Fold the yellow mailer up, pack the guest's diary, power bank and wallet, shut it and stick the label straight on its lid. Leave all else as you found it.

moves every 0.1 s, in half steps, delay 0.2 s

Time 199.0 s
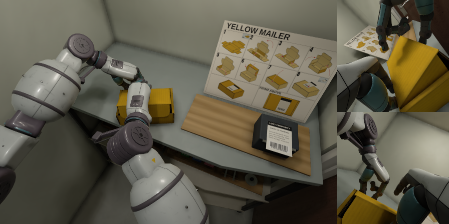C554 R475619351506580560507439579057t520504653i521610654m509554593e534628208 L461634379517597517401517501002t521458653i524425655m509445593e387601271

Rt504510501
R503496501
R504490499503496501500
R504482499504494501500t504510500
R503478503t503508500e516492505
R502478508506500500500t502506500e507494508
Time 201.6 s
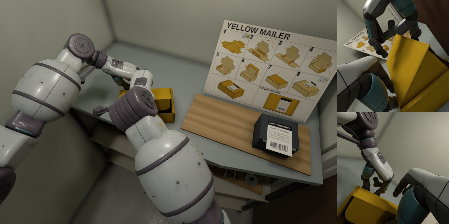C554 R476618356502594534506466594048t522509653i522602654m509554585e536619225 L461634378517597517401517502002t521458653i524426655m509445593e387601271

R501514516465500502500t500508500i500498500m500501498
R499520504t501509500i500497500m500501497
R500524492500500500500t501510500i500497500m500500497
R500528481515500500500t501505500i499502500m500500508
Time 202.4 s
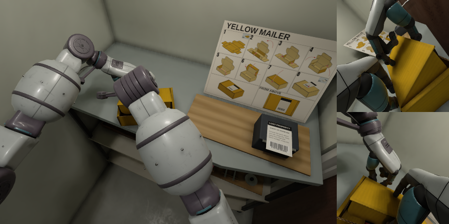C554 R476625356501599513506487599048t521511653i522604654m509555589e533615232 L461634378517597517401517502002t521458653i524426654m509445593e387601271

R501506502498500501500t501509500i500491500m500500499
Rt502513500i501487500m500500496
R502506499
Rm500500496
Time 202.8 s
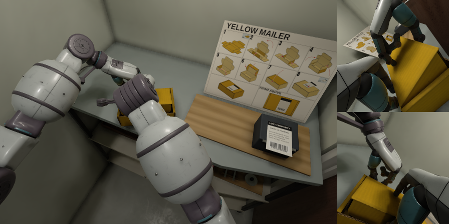C554 R476626355501599516506484599049t520511653i521605654m509555592e534617230 L461634378517597517401517502002t521458653i524425656m509445593e387601271

Rm500500496 Li500501499
Rt501506500i501491500m500500496
Rt500503500i500493500m500500496
Rt500502500i500494500m500500496
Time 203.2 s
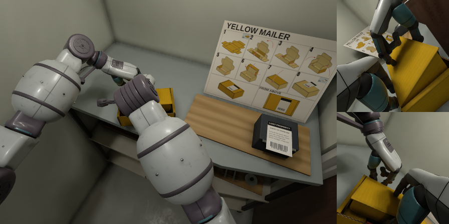C554 R476626355501599517505483598043t521516653i521604654m509555587e534617230 L461634378517597517402517502002t521458653i524425655m509445593e387601271

R503506501490500501500t500501500i500495500m500500499
R506506505482498502500t500498500i500499501m500499504
R504504501479496500500t501495500i500502501m500499509
R499502490481498500500t501496500i500503500m500499509
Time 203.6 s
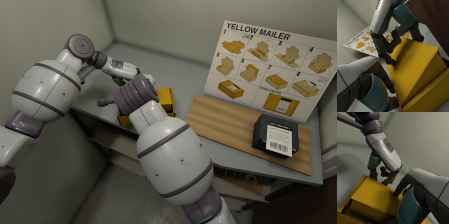C554 R476626355501599515505484599045t521514653i521605654m509555582e534616230 L461634378517597517402517502002t521458653i524426655m509445593e387601271

R492502481485500500500t501498500i500503500m500501506
R487498479488500502500m500501503
R488502483482500502500 Li500499500
R493512492471500501500i501497500
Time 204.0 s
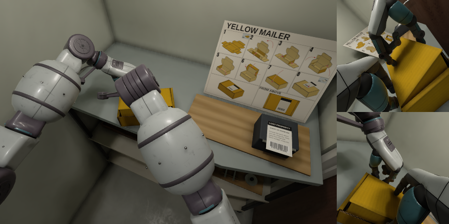C554 R476625353501600506504494600054t521508653i521611654m509554592e534614234 L461634378517597517401517502002t521458653i524426655m509445593e387601271

R496516501471500501500i501496500
Ri501493501
R497510499
Ri502493501
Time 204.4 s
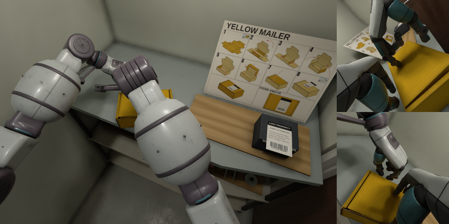C554 R475626351500600492504508600055t522507653i521613654m509555593e531612239 L461634378517597517401517502002t521458653i524425655m509445593e387601271

hold
Ri502492500
hold
hold
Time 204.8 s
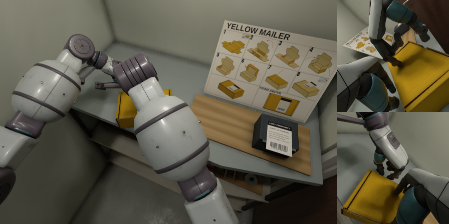C554 R474626351500600490504510599054t522507653i521610655m509555593e530612239 L462634378517597517401517502002t521458653i524425655m509445593e387601271

Re476512497
Re448526489
R499506498i501496501e430534484
Re426530485
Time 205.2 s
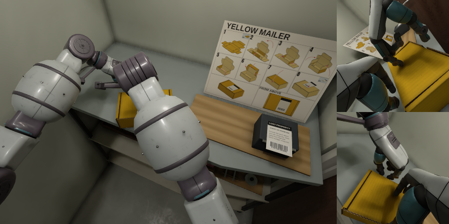C554 R474626351500600490504510599053t522507653i522607654m509555593e529612239 L462634378517597517401517502002t521458653i524425655m509445593e387601271

Ri501497501e424528486
Ri501498501e421524487
Ri500499500e421520487
R499508498e445512490
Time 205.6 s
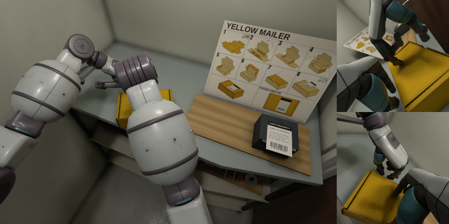C554 R474626351499599490504510599052t522507653i522606655m509555593e515619236 L461634378517597517401517502002t521458653i524425655m509445593e387601271

Ri500500499e474504496
hold
Ri501500500
Ri500500501
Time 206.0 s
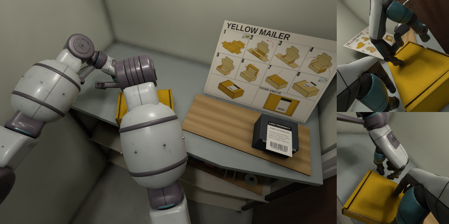C554 R474626351499599490504510599052t522507653i521606655m509555593e504621233 L461634378517597517401517502002t521458653i524425655m509445593e387601271

Ri500501501
R501498497e510496505 L499492503
R506464492e548482519 L496460508
R518430484504504499500t500502500i500499500e592470526 L495428512502500499500t500499500i500501500e479474521
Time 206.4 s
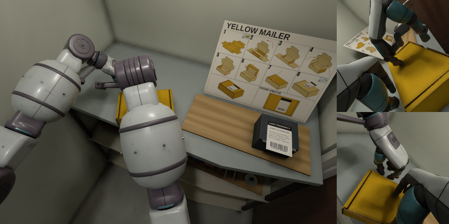C554 R474626351500599490504510599052t522507653i522606655m509555593e504621233 L462634378517597517401517502002t521458653i524425655m509445593e387601271

R548426464515510495500t500505500i500496500e624478495 L499412504504498501500t500498500e457468522
R572458442525516494500t500508500i500492500e615508445 L504432486508492504500t501494499i501505499m500500498e452486507
R583480430530518495500t500511500i500491500e581536410 L514454464514486506500t500499500i500499500m499500500
R586476431534520494500t500511500i500490500e548546397 L524464451521484508500t500502500i500500501m500500501
